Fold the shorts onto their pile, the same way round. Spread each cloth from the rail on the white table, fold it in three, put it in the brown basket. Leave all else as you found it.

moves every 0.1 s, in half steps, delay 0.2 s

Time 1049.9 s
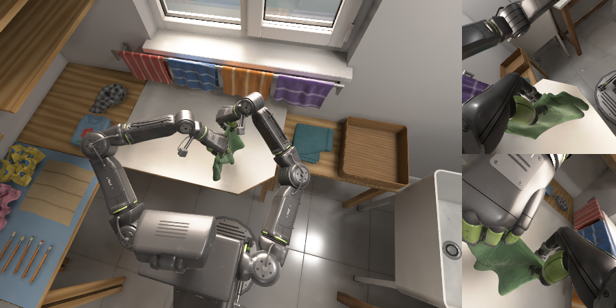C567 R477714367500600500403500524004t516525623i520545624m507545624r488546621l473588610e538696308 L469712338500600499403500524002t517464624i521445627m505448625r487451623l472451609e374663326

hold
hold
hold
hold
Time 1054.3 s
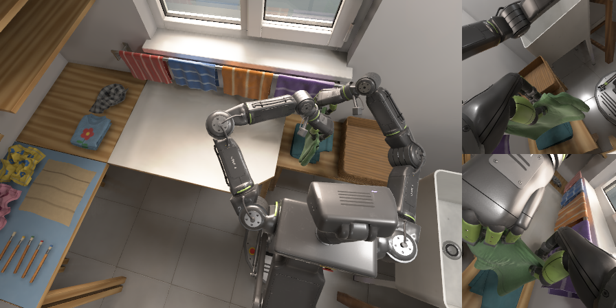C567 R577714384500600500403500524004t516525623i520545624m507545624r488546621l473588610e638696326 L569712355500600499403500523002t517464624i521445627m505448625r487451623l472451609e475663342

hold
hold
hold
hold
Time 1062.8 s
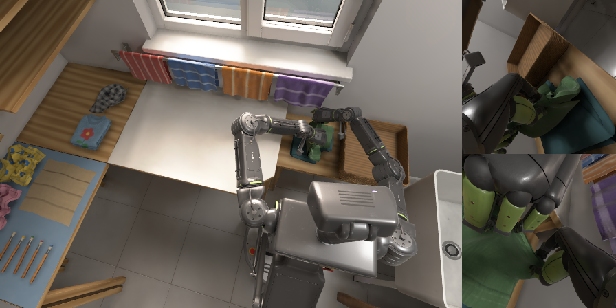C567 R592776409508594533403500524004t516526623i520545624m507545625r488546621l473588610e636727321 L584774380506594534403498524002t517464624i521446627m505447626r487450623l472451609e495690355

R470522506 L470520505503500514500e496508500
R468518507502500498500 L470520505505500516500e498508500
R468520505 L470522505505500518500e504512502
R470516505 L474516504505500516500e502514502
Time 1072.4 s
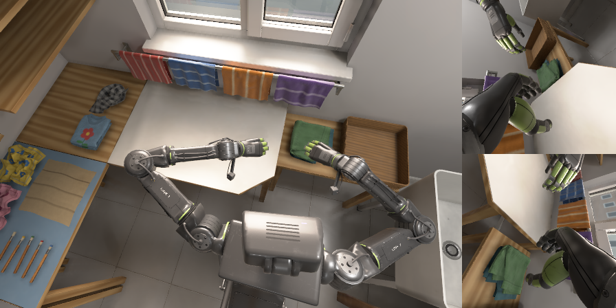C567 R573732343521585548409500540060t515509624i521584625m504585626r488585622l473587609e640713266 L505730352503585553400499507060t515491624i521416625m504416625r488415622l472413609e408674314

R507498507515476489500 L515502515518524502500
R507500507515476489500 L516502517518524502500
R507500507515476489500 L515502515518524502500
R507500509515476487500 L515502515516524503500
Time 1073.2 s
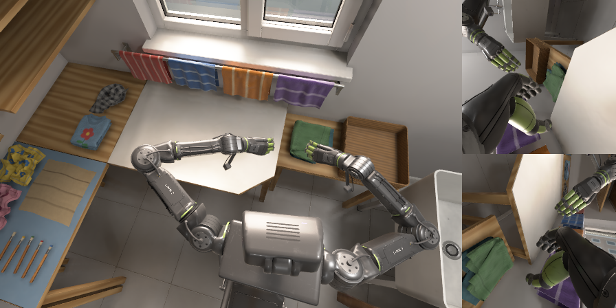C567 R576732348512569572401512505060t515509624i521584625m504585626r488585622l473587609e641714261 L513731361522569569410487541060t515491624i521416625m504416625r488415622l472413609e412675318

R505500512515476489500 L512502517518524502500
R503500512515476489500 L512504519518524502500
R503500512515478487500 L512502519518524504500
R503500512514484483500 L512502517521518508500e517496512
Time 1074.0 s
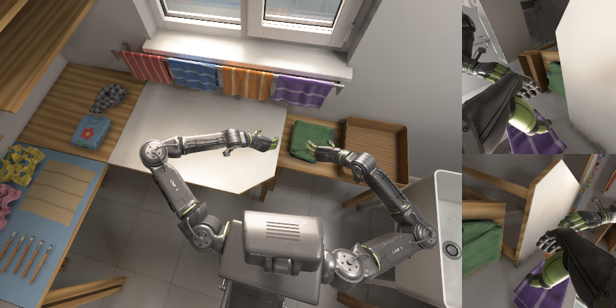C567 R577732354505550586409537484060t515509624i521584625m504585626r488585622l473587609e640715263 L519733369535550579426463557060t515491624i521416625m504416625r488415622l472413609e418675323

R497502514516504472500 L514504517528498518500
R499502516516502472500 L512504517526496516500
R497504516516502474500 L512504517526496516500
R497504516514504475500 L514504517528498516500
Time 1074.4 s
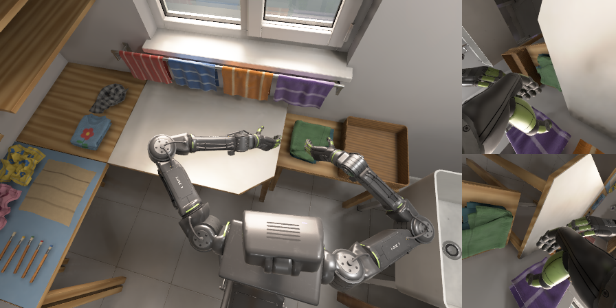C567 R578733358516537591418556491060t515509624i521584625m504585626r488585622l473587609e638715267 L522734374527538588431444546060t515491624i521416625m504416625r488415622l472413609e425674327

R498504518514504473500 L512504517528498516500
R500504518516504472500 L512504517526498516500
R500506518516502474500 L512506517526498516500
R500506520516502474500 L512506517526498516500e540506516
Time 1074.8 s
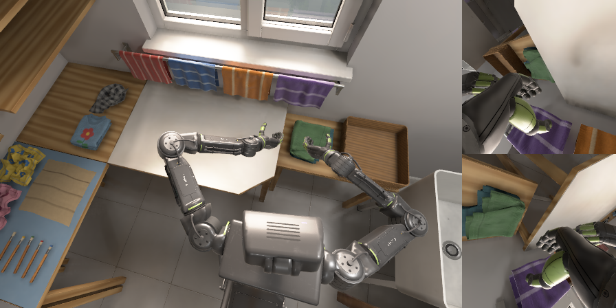C567 R578734363525522594431572501060t515509624i521584625m504585626r488585622l473587609e636717272 L525734379522523595438428532060t515491624i521416625m504416625r488415622l472413609e432677331

R498506520516504474500 L510506519526496516500e539502514
R498508520514504473500 L510506519526496516500
R498508522514502473500 L510508519526498516500
R498506524516502474500 L510508519526498518500
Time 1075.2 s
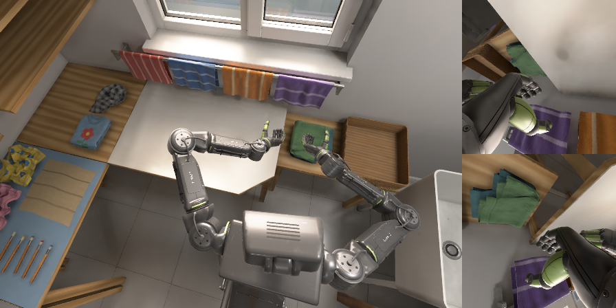C567 R578735368530506595447584511060t515509624i521584625m504585626r488585622l473587609e632720276 L527736383518506598447416515060t515491624i521416625m504416625r488415622l472413609e441678335

R500508522516504474500 L510508519526498518500
R500508522516504472500 L510506519526498516500
R498508524516502472500 L508508519526498516500
R498510526516502474500 L508506521526496516500
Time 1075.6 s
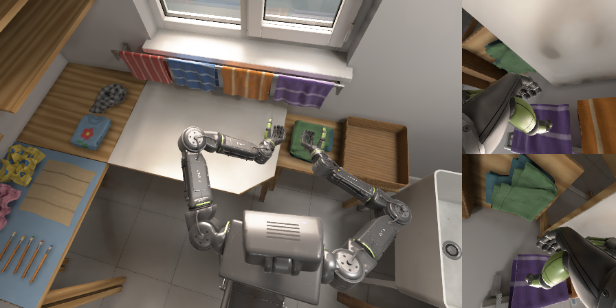C567 R579736373531491595462590521060t515509624i521584625m504585626r488585622l473587609e629722279 L529737387516491598458409499060t515491624i521416625m504416625r488415622l472413609e448680337

R498510526516504474500e480508520 L508508521526496516500
R498508526514504473500e480506520 L508506521526498516500e533530507
R500506526514502473500 L506508522526498516500e523538506
R498510526516502474500 L506508522526498516500e527542506
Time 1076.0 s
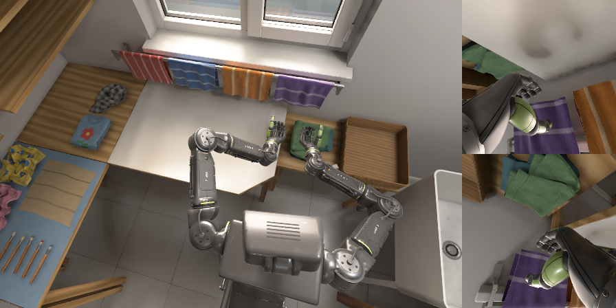C567 R579738380529472591484593534060t515509624i521584625m504585626r488585622l473587609e623725285 L532738393516472595471407478060t515491624i521416625m504416625r488415622l472413609e458686339

R498510526516502474500 L506508520526498516500e520538504
R498506526514502475500 L506504520526498516500e514540503
R498508522510502479500 L504506518521498514500e512544503
R497502516508502483500e489504507 L503502514517498510500e506536499
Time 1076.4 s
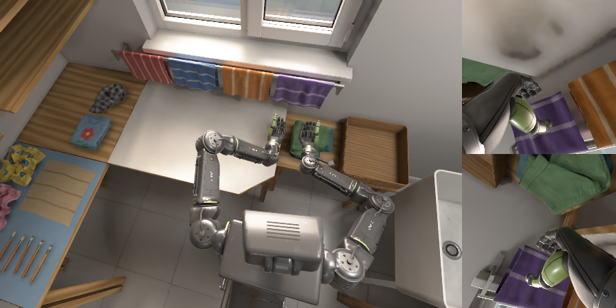C567 R578740386524456587503590544060t515509624i521584625m504585626r488585622l473587609e619729288 L533740398519457588483410460060t515491624i521416625m504416625r488415622l472413609e462695340

R499502510507502487500 L501502508511498507500e506526499
R498500504 L500500502504500504500e502516500
R498498500 Le500506500
L498498498
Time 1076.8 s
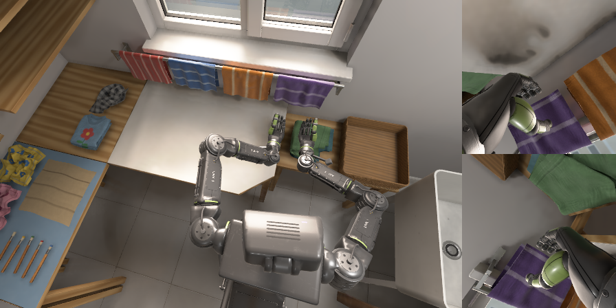C567 R578740389521450584512587548060t515509624i521584625m504585626r488585622l473587609e616730290 L534740400521450584488413452060t515491624i521416625m504416625r488415622l472413609e463701340

hold
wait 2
R500498500 L498498500
hold
hold
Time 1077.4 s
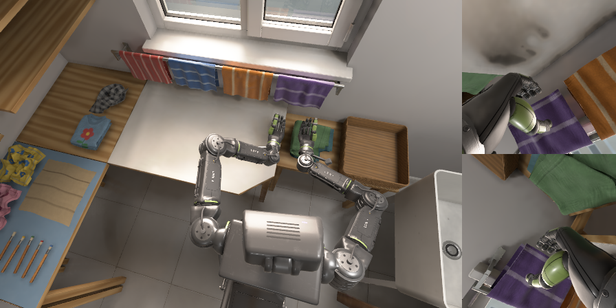C567 R578741390521450584512587548060t515509624i521584625m504585626r488585622l473587609e616730290 L534740400521451584488413452060t515491624i521416625m504416625r488415622l472413609e463701340

L498498498
R498498498
hold
R500498502 L500496502
R503498510 L501496510
R504498520 L504496522502500500500
R507498530 L505498530
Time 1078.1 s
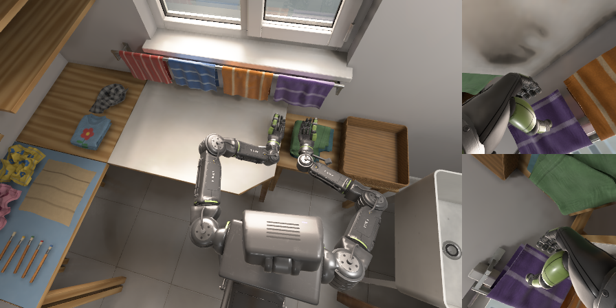C567 R578741390521450584512587548060t515509624i521584625m504585626r488585622l473587609e615730290 L534740401521451584488413452060t515491624i521416625m504416625r488415622l472413609e463701340

R509498537 L505498536
R510498541 L508496541
R510500543 L508496545
R510500543 L508496545e514520499
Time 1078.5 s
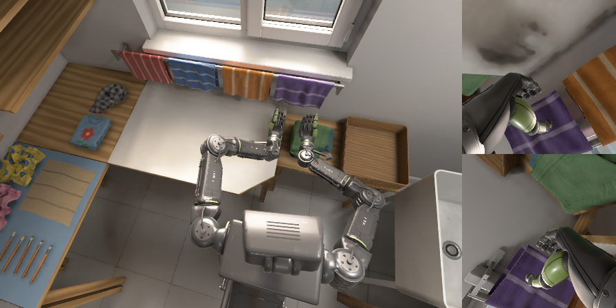C567 R580741397521450584512587548060t515509624i521584625m504585626r488585622l473587609e613729292 L535740407521450584488414451060t515491624i521416625m504416625r488415622l472413609e465702340

R512498541 L508498541500500500500e510530497
R509498537 L507498537e508532495
R507498531 L505496532e512526497
R506500522 L502496522
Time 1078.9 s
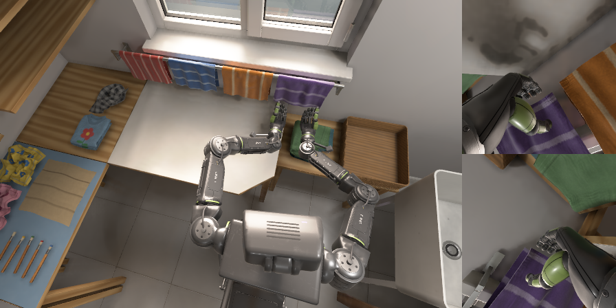C567 R583741408521450584512587549060t515509624i521584625m504585626r488585622l473587609e607727297 L537740419520450584488414451060t515491624i521416625m504416625r488415622l472413609e468708339

R503498512 L501496514
hold
hold
R500496498502500500500
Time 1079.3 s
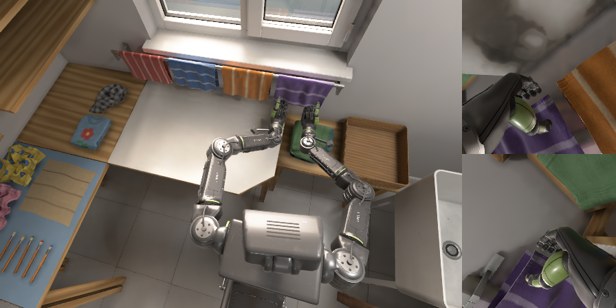C567 R584742412521450584512587549060t515509624i521584625m504585626r488585622l473587609e605727299 L538740424520450584488414451060t515491624i521416625m504416625r488415622l472413609e469709339

hold
R498498498
hold
hold
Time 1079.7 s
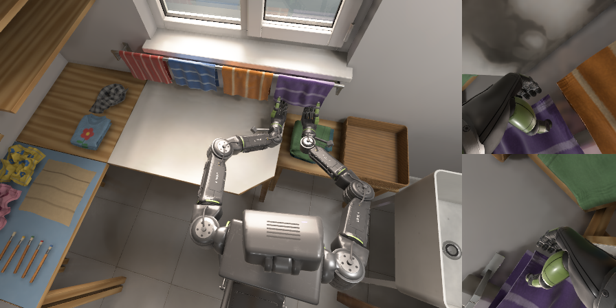C567 R584741412521449584512586549060t515509624i521584625m504585626r488585622l473587609e605727299 L538740424520450584488414451060t515491624i521416625m504416625r488415622l472413609e469709339

hold
L500496498
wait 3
R499498490498500498500t500505500i500495500m500495500r500495500l500494500 L496492500t500494500i500505500m500505500r500505500l500505500
R498496482 L494486503
R501496486t500505500i500495500m500495500r500495500l500495500 L496488502i500505500r500505500l500505500
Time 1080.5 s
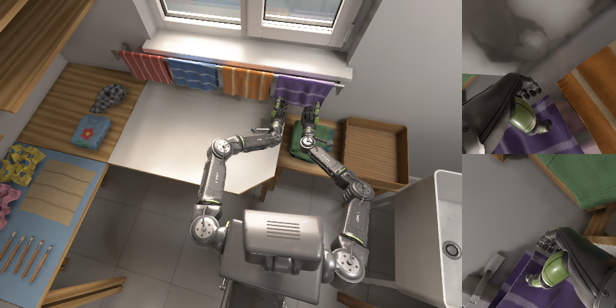C567 R584741412521450584512586549060t515509624i521584625m504585626r488585622l473586609e604727299 L538740424520450584488414451060t515491624i521416625m504416625r488415622l472413609e469709339

Rt500504500i500495500m500495500r500495500l500495500 L498494500t500496500i500505500m500504500r500505500l500505500
Rt500504500i500495500m500494500r500495500l500495500 Lt500496500i500505500m500504500r500505500l500505500
Rt500504500i500495500m500494500r500495500l500495500 Li500505500m500504500r500505500l500505500
Rt500504500i500496500m500494500r500494500l500495500 Lt500496500i500505500m500504500r500506500l500505500
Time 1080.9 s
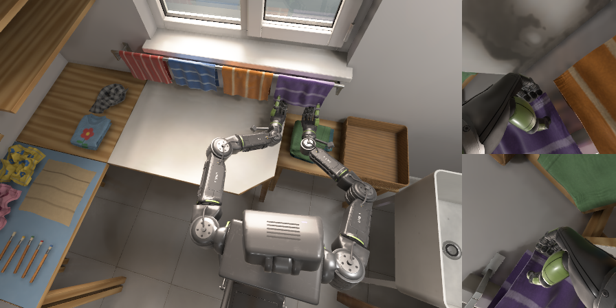C567 R584741410520450584512587548046t515516624i521577625m504577626r488577622l473577609e606727298 L537738424520450584488414451045t515483624i521424625m504423625r488423622l473422609e469708339

Rt500504500i500496500m500494500r500494500l500495500 Li500505500m500504500r500506500l500505500
R498496498t500504500i500496500m500494500r500494500l500495500 Lt500496500i500505500m500504500r500506500l500505500
R498494498t500504500i500496500m500494500r500494500l500495500 L498496498t500496500i500505500m500504500r500506500l500505500
R500492498t500504500i500496500m500494500r500494500l500495500 L498494498t500496500i500505500m500504500r500506500l500505500
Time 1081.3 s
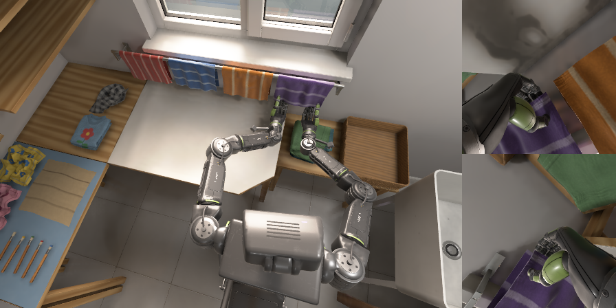C567 R584741410520450584512587548036t515520624i521572625m504570626r488571622l473572609e606727298 L537738424520450584488414451037t515480624i521429625m504427625r488429622l473427609e469708339

Rt500505500i500496500m500494500r500494500l500495500 L500492498t500496500i500505500m499504500r500506500l500505500
R500494498t500505500i500496500m500494500r500494500l500495500 Lt500496500i500505500m499504500r500506500l500505500
R498494498t500505500i500496500m500494499r500494500l500495500 L500494498t500496500i500505500m500504500r500506500l500505500
R498494498t500505500i500496500m500494499r500494500l500495500 Lt500496500i500505500m500504500r500506500l500505500
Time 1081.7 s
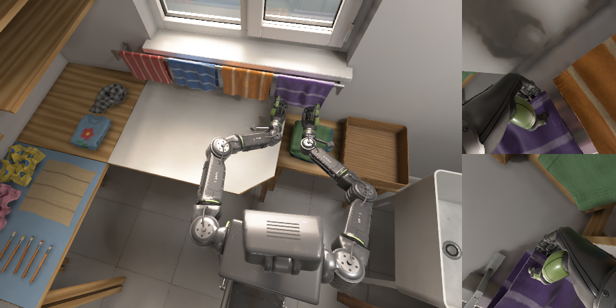C567 R584741410520450584512587548023t515526624i521566625m504562626r488563622l472565609e607727298 L537737424520450584488414451026t515475624i521436625m504432625r488437622l473434609e469708339

R498494498t500505500i500496500m500494500r500494500l500495500 L498494498t500496500i500505500m500504500r500506500l500505500
R500494498t500505500i500496500r500494500l500495500 L498494498t500496500i500505500m500504500r500506500l500505500
R500494498t500505500i500496500m500495500r500494499l500495500 L498494498t500496500i500505500m500504500r500506499l500505500
R500494498t499505500i500496500m500494500r500494499l500495500 L500494498t500495500i500505500m500504500r500506499l500505500
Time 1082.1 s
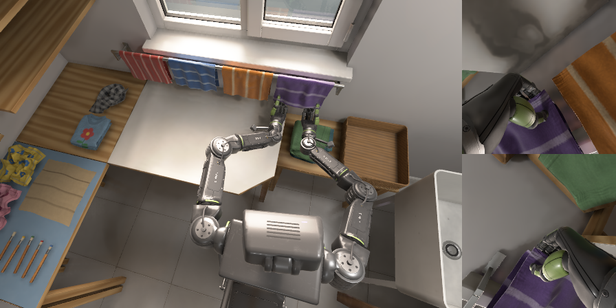C567 R584740410520450584512587548012t516531625i521562625m504555626r488555622l472559609e607727298 L537737424520450584488414451016t515470624i521442625m504437625r488445622l473440609e468707339

R500494498t499505500i500496500r500495500l500495500 L500494498t499495500i500505500m500504500r500506500l500505500
Rt500505500i500495500m500495500r500496500l500495500 Lt499495500i500506499m500504500r500505500l500505500
Rt500506500i500495500r500497500l500495500 Lt500495500i500506499m500504500l500505500
Rt500506500i500495500 Lt500495500i500505499m500504500l500505500
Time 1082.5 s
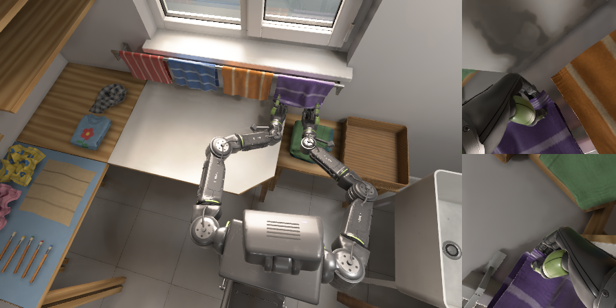C567 R584739410520450584512587548000t515537625i521557625m504549626r488549622l472553609e607726298 L537736424520450584488414451005t515465624i521448626m504442625r487452622l473446609e468707339

Rt500507500i500495500 Lt500494500m500504500
Rt500508499i500494499 Lt500493499m500504500
Ri500493499 Lt500491499m500505500
Rt500510496i499494498m501496498 Lt500496499i500503499m500505500
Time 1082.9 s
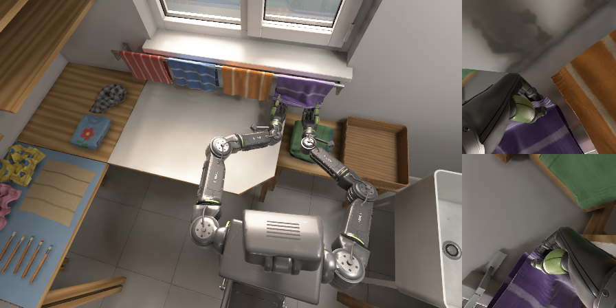C567 R584739410520450584512587548000t515540626i521553626m503549626r488547622l472549609e607726298 L537736424520450584488414451000t515463626i521449626m504447625r487453621l473451609e468707339

Rt501518493i499490496m501494497 Lm500505500
Rt502527489i498487494m501492496 Lt501489497i499506498m500502499
Lt502480494i499509497m501503498
R498496496 Lt503472489i498513494m501505496
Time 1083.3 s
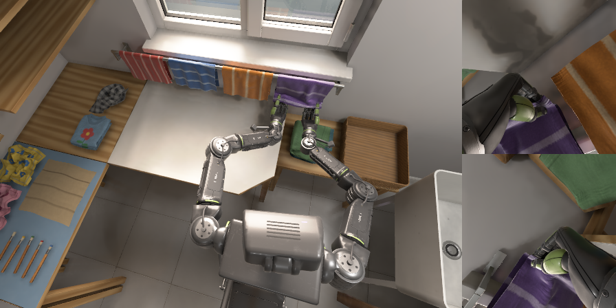C567 R584739410520450584512587548000t515539626i521550626m504547626r488547621l472549609e607726298 L537736424520450584488414451000t514464626i521450626m504450626r488453621l473451609e468707339

R497496490t503527489 L497496490t503472489i498514494
R496494482 L492494481
R495490472 L489492469
R493486463 L486488457
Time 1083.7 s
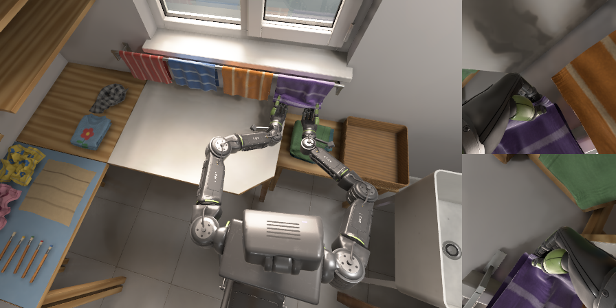C567 R583739409520450584512587548000t515541625i520553626m504547626r488547621l472549609e608726297 L536736423520450584488413451000t514461625i520448626m504449626r488453621l473451609e467706339

R492482457 L483484451
R490478455500500502500 L485480451500500500500
R490472455498500502500 L485474451496500500500
R490466457494500503500 L486470453492500501500e472464501
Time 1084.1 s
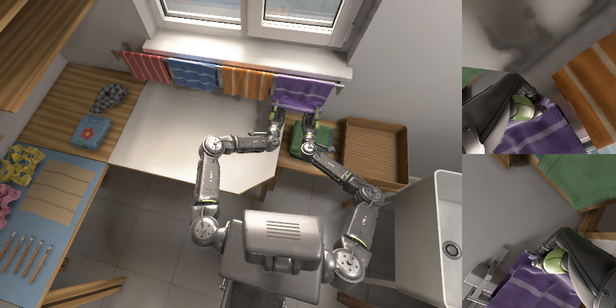C567 R582736400520451585512587548000t515541625i520553626m504547626r488547622l472549609e613726293 L534733413521450584488413452000t514461625i520448626m504449626r488453621l473451609e460703340

R490458459490500503500e524472494 L486462455490500501500e476460500
R492454461490500503500 L488458457490500503500
R493452465490500501500 L489454463490500503500
R493454469492500501500 L491456469492498503500
